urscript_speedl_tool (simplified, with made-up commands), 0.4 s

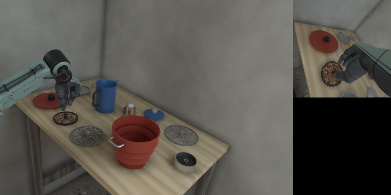R -283 509 889, 0 100 0, 6 0 100, 30, tips 19 32 149, 31 80 150, 8 81 150, -13 48 80. Base. Camera 589, 6 43 90, 99 -14 0

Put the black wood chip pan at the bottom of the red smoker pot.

speedl(in_tool([-0.005, -0.002, 0.096, 0.00, 0.00, 0.00]), a=5)
rq_move(192)
set_thumb([0.001, 0.006, 0.000])
set_index([0.000, -0.003, -0.001])
set_middle([-0.001, -0.003, -0.002])
set_ring([0.000, 0.000, 0.000])
set_base([0.000, 0.000, 0.000])
